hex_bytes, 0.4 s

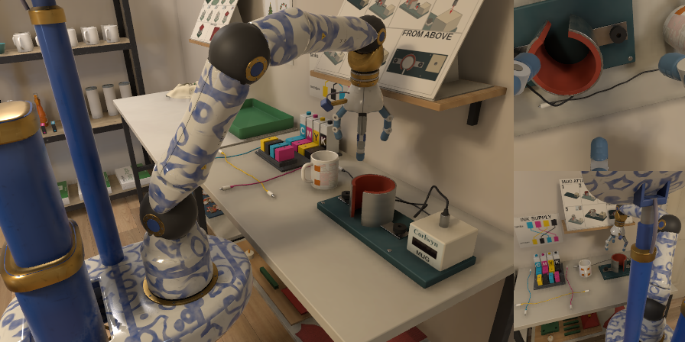R 230 348 872, 4 99 15, 25 -15 96, 106, tips 0 -62 147, 53 31 147, -53 30 147. Base. Camera 561, -2 43 90, 100 6 0

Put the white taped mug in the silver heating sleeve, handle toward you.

A8FB4D9758067C497D3E7800800800800800800800800800800800800
